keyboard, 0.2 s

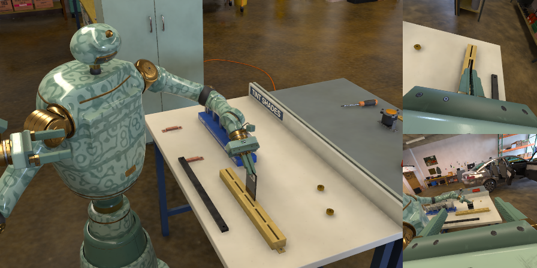R -365 547 886, 91 7 40, 41 -3 -91, 110. L 165 862 1186, 29 61 -74, -93 0 -36, 4. Base. Camera 1025, -1 51 86, 100 2 0

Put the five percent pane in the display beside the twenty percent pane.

L> d17 r29 w26 x4
